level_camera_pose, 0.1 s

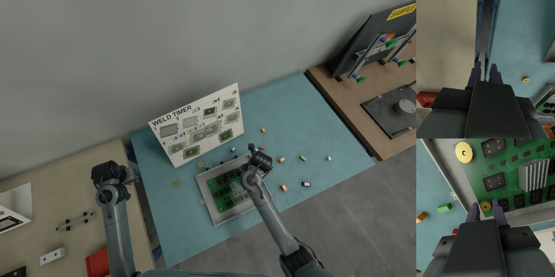R 195 819 142, 0 100 0, -96 0 -26, 31. L -344 778 97, 0 100 0, 94 0 35, 22. Base. Camera 1714, 0 93 36, 100 0 0
R549705286500600500404500474031 L414694274500600500594500535022 B500500500

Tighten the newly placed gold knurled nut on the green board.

R549705286500600500426500433031
